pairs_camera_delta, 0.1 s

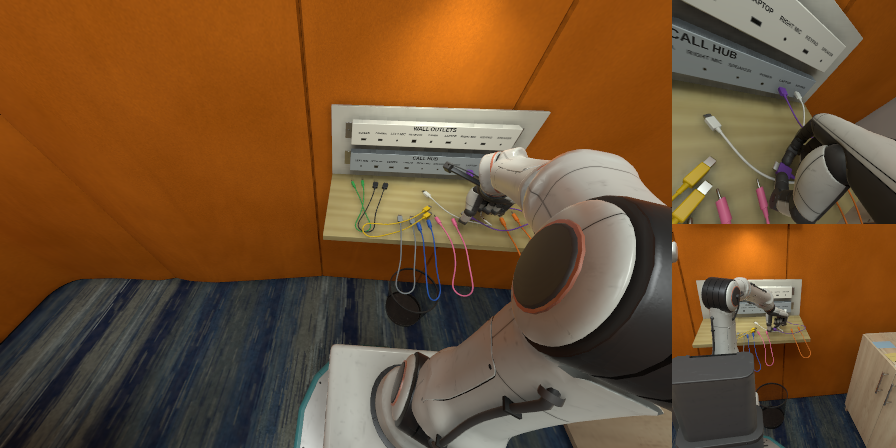R 431 -22 734, -2 65 76, 73 -51 45, 5, tips 25 48 154, 25 83 157, 9 64 89, -14 61 79, -31 59 72. Base. Camera 1418, 0 -67 -74

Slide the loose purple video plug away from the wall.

position x=-5 y=+13 z=-11 rotation rx=+0.0 ry=-3.4 rz=-3.0 grip=-5 thumb thumb_x=+1 thumb_y=+8 thumb_z=-3 index index_x=+2 index_y=-9 index_z=-5 middle middle_x=+0 middle_y=+0 middle_z=+0 ring ring_x=+0 ring_y=+0 ring_z=+0 little little_x=+1 little_y=+0 little_z=+0 | base forward=+0 left=+0 turn_left=+0.0
